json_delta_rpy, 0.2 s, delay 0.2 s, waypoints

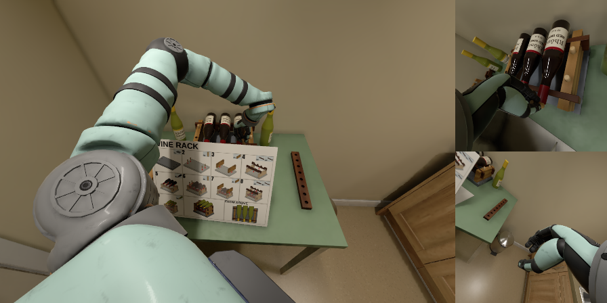R 344 -257 351, 0 0 -100, 92 38 0, 26, tips 12 20 105, 20 59 105, 6 59 105. L 487 350 163, 1 -21 -98, 10 -97 21, 2, tips 13 -31 104, 19 -43 105, 5 -48 105. Base. Head 42 46. Camera 65 53 640, 50 46 -73, 67 -75 -2

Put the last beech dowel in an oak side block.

{"right": {"position": {"x": 0.1, "y": -1.0, "z": -0.2}, "rotation": {"roll": 0.2, "pitch": 0.1, "yaw": -0.8}, "grip": 0.33, "thumb": {"thumb_x": 0.0, "thumb_y": -0.5, "thumb_z": 0.0}, "middle": {"middle_x": -0.1, "middle_y": 0.5, "middle_z": 0.0}}, "left": {"position": {"x": -20.2, "y": 48.2, "z": 8.5}, "rotation": {"roll": 1.2, "pitch": 1.0, "yaw": 6.5}, "grip": 0.00, "thumb": {"thumb_x": 1.3, "thumb_y": -12.4, "thumb_z": -4.4}, "index": {"index_x": -1.2, "index_y": 5.0, "index_z": -2.3}, "middle": {"middle_x": -0.4, "middle_y": 8.8, "middle_z": -4.2}}, "base": {"forward": 0.1, "left": -0.1, "turn_left": 0.0}, "head": {"pan": -0.1, "tilt": 0.0}}
